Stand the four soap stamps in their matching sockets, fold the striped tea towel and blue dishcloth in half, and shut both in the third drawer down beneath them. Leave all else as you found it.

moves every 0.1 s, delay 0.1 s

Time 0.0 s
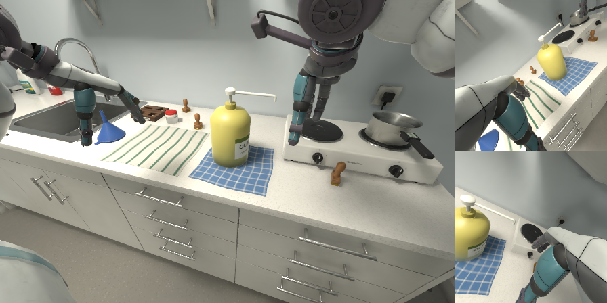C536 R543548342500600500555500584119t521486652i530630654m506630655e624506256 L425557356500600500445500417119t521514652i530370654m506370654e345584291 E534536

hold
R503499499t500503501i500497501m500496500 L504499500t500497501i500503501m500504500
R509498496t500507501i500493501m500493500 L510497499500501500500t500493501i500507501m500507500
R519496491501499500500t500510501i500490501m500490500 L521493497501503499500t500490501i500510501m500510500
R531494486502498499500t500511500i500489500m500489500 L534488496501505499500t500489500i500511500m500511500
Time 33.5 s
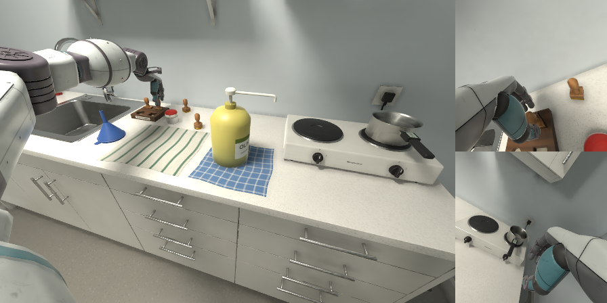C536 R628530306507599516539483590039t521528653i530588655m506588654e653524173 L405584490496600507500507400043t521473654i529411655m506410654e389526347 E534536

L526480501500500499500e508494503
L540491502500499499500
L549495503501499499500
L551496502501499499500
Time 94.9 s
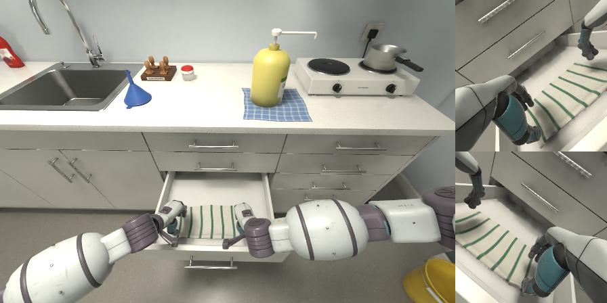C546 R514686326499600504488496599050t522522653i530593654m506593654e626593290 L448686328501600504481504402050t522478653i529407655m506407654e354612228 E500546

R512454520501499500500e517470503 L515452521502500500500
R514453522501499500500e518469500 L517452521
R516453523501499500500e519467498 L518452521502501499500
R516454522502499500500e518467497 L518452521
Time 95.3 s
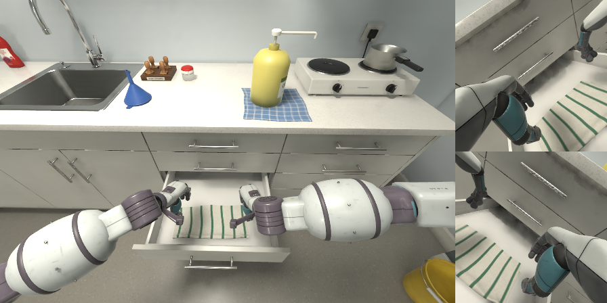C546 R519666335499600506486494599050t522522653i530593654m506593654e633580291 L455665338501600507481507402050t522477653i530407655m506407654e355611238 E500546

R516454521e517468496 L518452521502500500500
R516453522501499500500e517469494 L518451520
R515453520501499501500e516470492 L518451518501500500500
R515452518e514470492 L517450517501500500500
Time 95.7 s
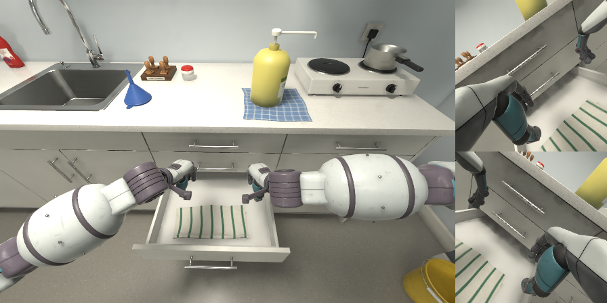C546 R526646344499600508485491598050t522522653i530593654m506593654e640566289 L462644347502600509481509402050t522477653i530407655m506407654e360611251 E500546

R515451515501500500500e515470491 L516449514501500500500
R514450513e513471491 L515449511
R513449511501500500500e513471490 L515448509
R513448510e511472490 L515447509
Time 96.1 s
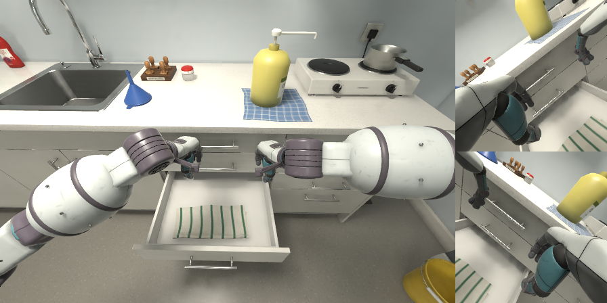C546 R532625351498599510485490598050t522522653i530593654m506593654e647553286 L469622352503599510481511402050t522477653i530407655m506407654e367609266 E500546

R513448509e511475489 L515447508
R513449509e510475489 L515447509
R514450511499501501500e509477489 L516449513500500499500
R516451515499502503500t500498500i500502500m500502500e508479488 L517452519499500497500t500501500i500498500m500498500
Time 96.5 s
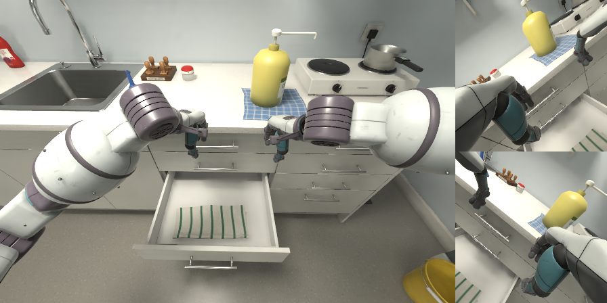C546 R538602354498599511485489598050t522522653i530593654m506593654e651542281 L476599356503599510481511402050t522477653i530407655m506407654e376604282 E500546

R518456521499504505500t500494500i500506500m500506500e508483488 L519458527498499495500t500505500i500495500m500495500
R520460527500505507500t500491500i500509500m500509500e506487489 L520464535498498492500t500508500i500492500m500492500
R522467534500507510500t500489500i500511500m500511500e507493489 L521473542497498490500t500511500i500490500m500490500
R523474539499509513500t500489500i500511500m500511500e506497491 L520481547497498488500t500512500i500489500m500489500
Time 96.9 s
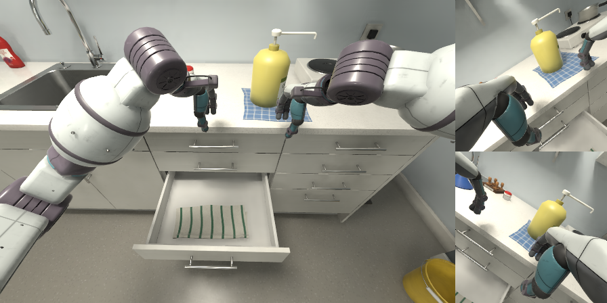C546 R546583364490599510492489599064t521516653i530600654m506600654e655535276 L485581369512599507484509402062t522483653i530401655m506401655e387597298 E500546

R523483543499510514500t500488500i500511500m500511500e503501496 L519488550497498487500t500512500i500488500m500489500e526498516
R523488545500510514500t500492500i500508500e501504499 L519492552497498487500t500509500i500491500m500491500e526498513
R523493545500511515500e499505501 L519494552497497486500e528499513
R522496545500511515500e497507505 L519497552497497486500
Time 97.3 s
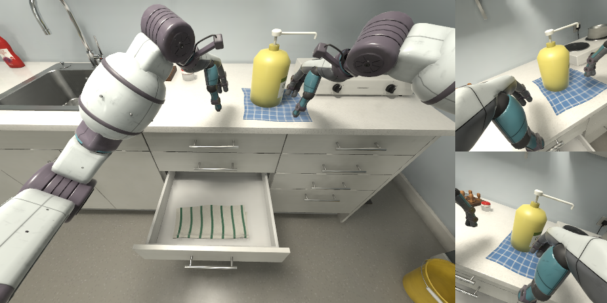C546 R555576383471595511508491599088t521504653i530612655m506612654e656534274 L494576390530595501488505401088t522496653i530388655m506388655e400595307 E500546

R521496545500511515500e496508507 L519496552498497486500
R520498544500511515500e495507508 L519496552498497486500
R517500544500510514500e493507511 L520498551498497487500
R511503543500509511500e488507518 L523502548498497488500
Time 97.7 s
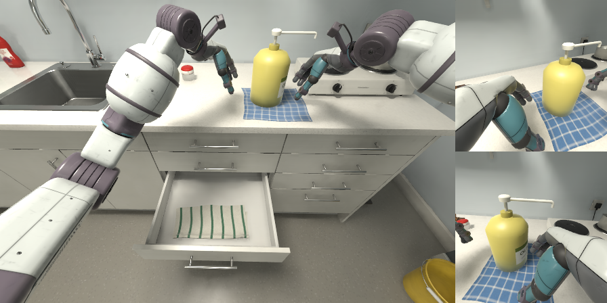C546 R563573402453587515525497597090t521503653i530613655m506613654e654537277 L503573412549587497492501400090t521497653i530387655m506387655e413593313 E500546

R498513539500506507500e484508523 L527512539499497492500
R488517534501504504500 L529517530501498496500
R486516523 L523517518
R489511513 L515511510
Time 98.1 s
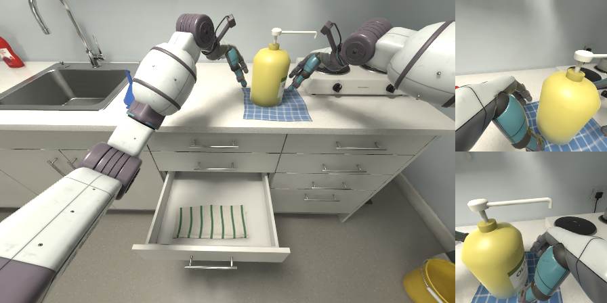C546 R561577418445582518532501595090t521503653i530613654m506613654e648539285 L515578427557582495493499400090t521497653i530387655m506387655e427589318 E500546

R494505505 L506505504
hold
L499501500
R499501500
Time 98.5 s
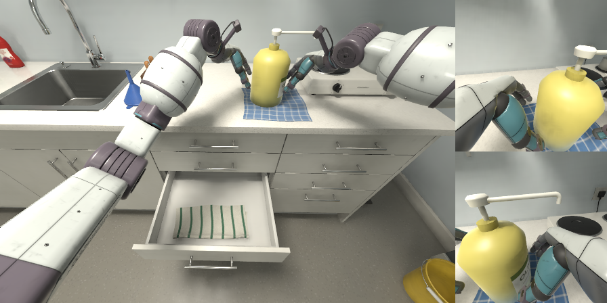C546 R559579421446582519533500594090t521503653i530613654m506613654e645541289 L518579429557582497494500400090t521497653i530387655m506387655e431590319 E500546

hold
hold
R495500501 L505500499
R489500502t500503500i500498500m500498500 L511500497t500499500i500501500m500502500
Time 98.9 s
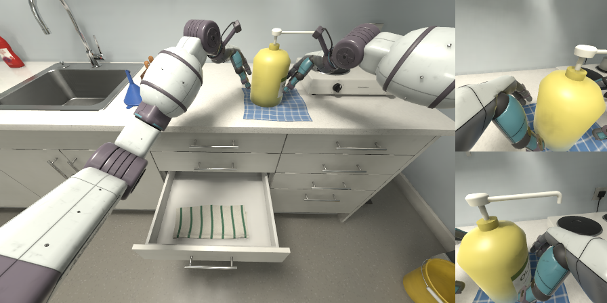C546 R559580421446582519533500594090t521503653i530613654m506613654e645541289 L518580429557582497495500400090t521497653i530387655m506387655e431590319 E500546

R486500504t500502500i500499500m500499500 L516500497t500496500i500504500m500505500
R486500504t500511501i500493501m500497500 L516500498
R487500504t501523500i500485501m500492500 L516500499t500499500i500499500m499500500
R485500504t503536497i501475500m500488499 L515500498t500493500i501505500m500501499
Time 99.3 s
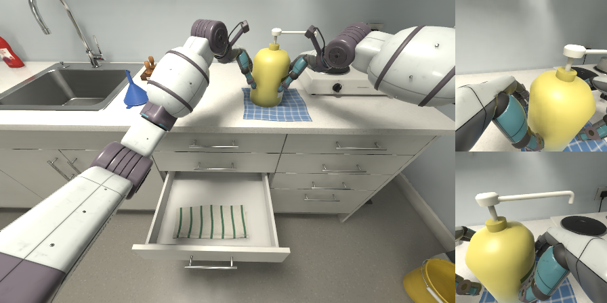C546 R554579422446582519534500594085t520506653i528613654m506611654e642541292 L524580429557582497495500400084t522494653i528388654m506391655e434590319 E500546

R482501505t505539496i502473499m500489499 L517500497t501481500i502514501m500505500
R479502506t506536496i503473499m500493499e489498512 L519501497t502467497i503526500m500511499
R477502506t507529498i504477500m500498500 L522502497t505465496i505529500m500510499
R475503505t508520499i505482500m501500500 L524503496t506472498i506527501m501507499
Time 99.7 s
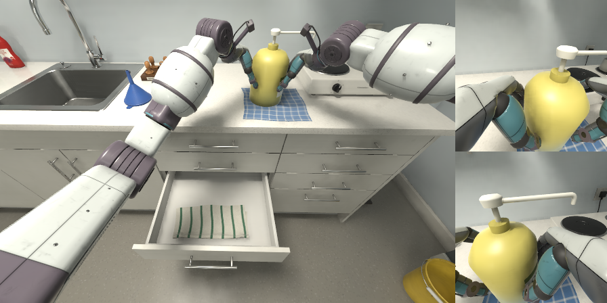C546 R552579424447582520536501593078t513510653i524614654m505603654e641541294 L526579429557582499498500400082t516490653i522383653m505393654e437589320 E500546

R476504504t509512501i506486501m501502501 L524503495t507479500i507523502m501505500
R477504504t511508501i506487501m502502500 Lt508486500i507519502m502504500
Rt511505501i507489501m502502500 Lt508492501i508516502m502502500
R478504503t512503502i507490502 Lt509495501i508515502m502501500
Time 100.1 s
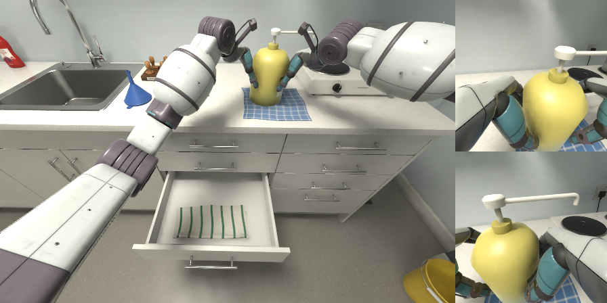C546 R552579425447583520537501593081t510510652i522616653m505607654e640540296 L527579430556583499500499400082t513489653i521381653m504391654e438589321 E500546

R479503502t512501501i508491502m501502500 L521503495t509497501i508514502
R479499502t512501502 L521499494t509495501i508515502
R480493501t512506501i508487502m501499500 L520493494t509491501i508517503m502503500
R481486501t513513502i507482502m501496500 L520486494t510490501i508518503m502504500
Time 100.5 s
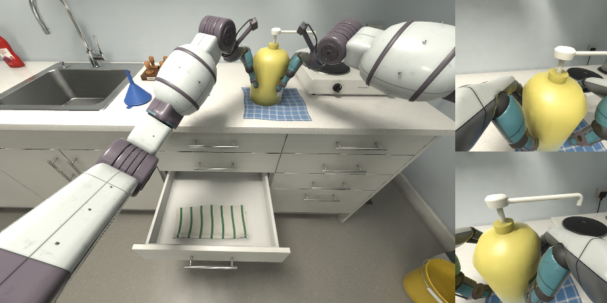C546 R551578425448583520537501593088t508506651i522619652m505609654e639540295 L527578429556583499500499400084t512490652i521380652m504390654e438588320 E500546

R480480500t513523501i507477502m501493500 L518480493
R475476501t513529500i507472502m501491500 L512478494t510489501i508519503m502505500
R468476503t514528500e485491515 L505481497t511487501i508521503m502506500
R459482510e478493520 L496487503t510486501e497489504
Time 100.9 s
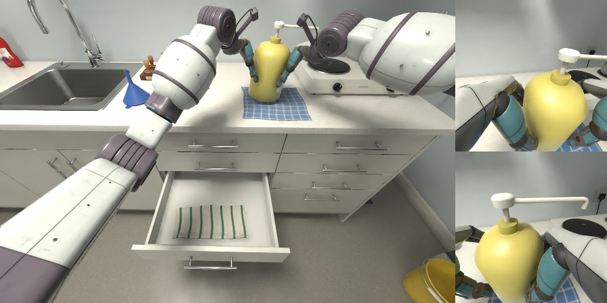C546 R549574426448583520537501593086t507508652i521620652m504610654e638538296 L526573430556583500500500400084t511489652i521380653m504390654e438585321 E500546

R451489515i508472502m502491499e472496525 L488494508t511484501i508522503m502507500e493490503
R447493517 L484497511t510484500i508523502
R447492517 L484497511t511482500i508525502m502508500
R448490516 L485494511t511479499i508526502m502509499
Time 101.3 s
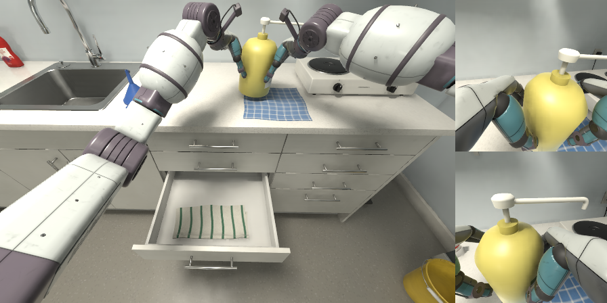C546 R537573432448583520537502593086t507508652i521620652m504610654e630537303 L514572437556583499500499400083t511488653i521380653m504389654e433582322 E500546

R448489515e465498524 L485493510
R447490516e462497525 L485494510
R447490516e462498523 L484495511t511480500
R447491516e461499522 L484496511
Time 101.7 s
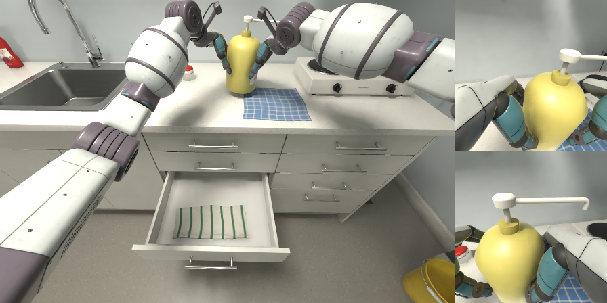C546 R523573440448583519537502593086t507508652i521620652m504610654e616536313 L500572445556583500500500400083t511487653i521380653m504389654e429578323 E500546

R447489516e460498520 L485494511t511482500i508524502m502508500
R448490515e458499520 L485495511
R449490514e459500518 L487494510
R456494510e465502515 L493498506
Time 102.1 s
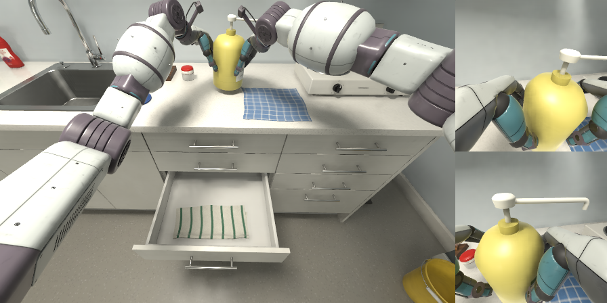C546 R509574448448583519537502593086t507508652i521620652m504610654e602536321 L486573453556583500500500400083t511487653i521380653m504389654e426572324 E500546

R464498506e474503510 L501502503t510481499i508526502
R473501502 L511505498
R480504498t511520500i504479502m502493499 L517508494t508486500i504519502m502507500
R483504496t504507501i503493502m501498500 L518509493t503495500i502506501m501502500
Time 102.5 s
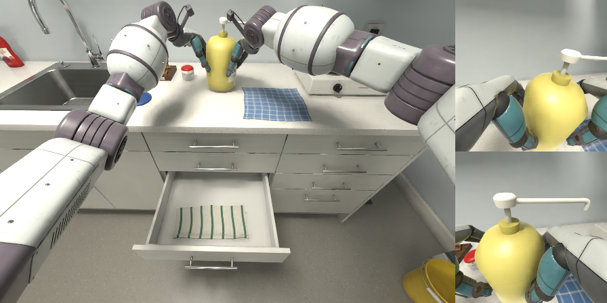C546 R503577452448583520537502593086t507508652i521620652m504609654e593538324 L479576456556583500500500400083t511487653i521380653m504389654e424570324 E500546

R485501496t500499500i501500500m500501500 L515505494t500501500i500499500m500499500
R492501494i501500500 L508502495
R500501493t501498500i502500500m501500500 L500499496t502502501i503501501m502500500
R507500492t501498500 L492499498t502502500i503502501
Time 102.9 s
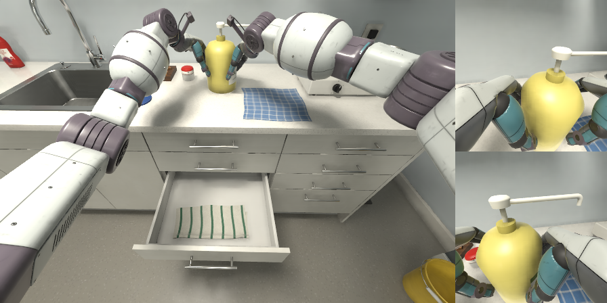C546 R502579451447582520536500593090t506507651i519624651m502613654e594540325 L480579455557582499498500400087t510488652i518375651m502386654e425572324 E500546

R513500493t500496500i501501501m502501500 L486499499t501504500i502500501m502498500
R514499494t505491501i503503502m502506501e515499494 L484498500t503510500i504496501m501494500
R512499495t509489501i503501502m502509500e513497495 L486500500t506514500i503495501m501492500
R507499498t511492501i503500501 L492500501t508512500i503498501m502494500
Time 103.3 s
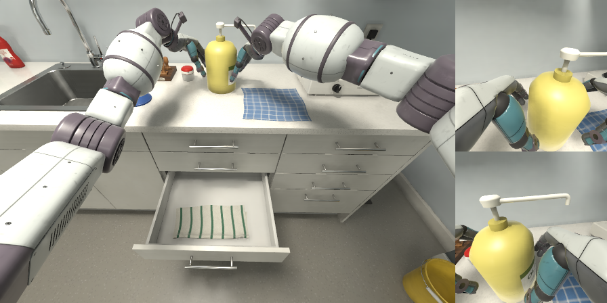C546 R507579449446582519533500594100t509501652i522626653m504616655e600541323 L474579455557582497495500400096t512495653i523373653m504383654e422572325 E500546

Rt509496501i506498501 Lt507507500i505502501
Rt506498501i505498501 Lt504503500i505504501
Ri504497501 Lt502502500i504504501
R501500499t502500500 L499499499i502503501
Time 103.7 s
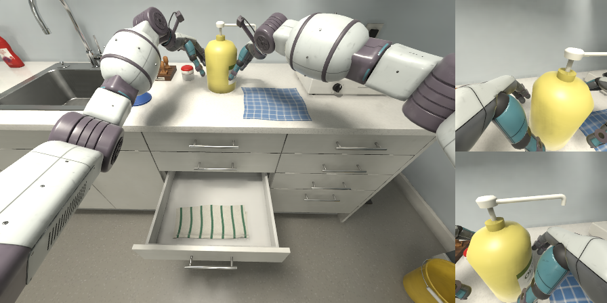C546 R508578448446582519533500594108t519494653i528624654m505621654e602540322 L473578455557582497494500400107t520504653i528375654m506379654e422571324 E500546

R504498498i501498500m501500500 L494497500t501501500i501503500
R509496496 L488495499
R512492489t501500500 L480490490
R513490481 L474486478
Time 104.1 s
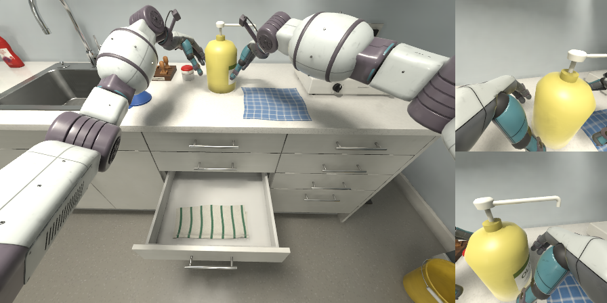C546 R511577447446582519533500594106t521495653i530621654m506621654e603540321 L469577455557582497494500400106t521505653i530379654m506379654e420571324 E500546

R513488473500499499500e527492485 L473485465500500501500
R512488467t500502500i500498500m500498500e529491484 L480486455500501502500t500497500i500504500m500503500
R515489466499498498500t500506500i500494500m500494500e529491483 L492490449500502504500t500493500i500507500m500506500e465523478
R519495468498496495500t500509500i500491500m500491500 L504497447500503507500t500490500i500510500m500509500
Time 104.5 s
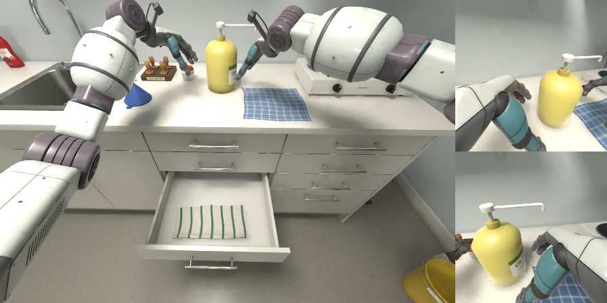C546 R517572435447582519532499595104t521496653i530620654m506620654e615537315 L460571439555583498495501400103t521504653i530381654m506380654e407578317 E500546

R525497475498495493500t500510500i500490500m500489500 L514497447501504509500t500489500i500510500m500510500
R531505480498493490500t500511500i500489500m500489500 L521503448500505510500t500489500i500511500m500511500
R535507486498492488500t500511500i500489500m500489500e519491485 L530505455500506511500t500489500i500511500m500511500
R537508490497492488500t500511500i500489500m500489500 L539508464501506513500t500489500i500511500m500512500
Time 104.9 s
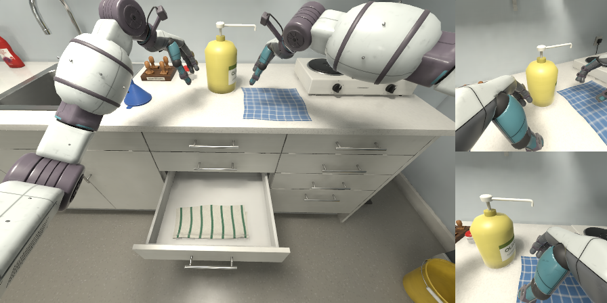C546 R529573424456589514525497597078t521508653i530607654m506607654e626535308 L466571417543590498490503401077t521491653i530394654m506393654e396587309 E500546

R538510492497492487500t500510500i500489500m500489500 L548511479501505513500t500489500i500511500m500511500
R538512492497491487500t500510500i500495500m500495500 L553513493500505512500t500491500i500505500m500505500
R538511492498491488500t500502500i500495500m500495500e513495489 L555514504500505511500t500498500i500504500m500504500
R537511492498492487500t500502500e513494488 L555514509501504510500t500498500m500503500e536488520
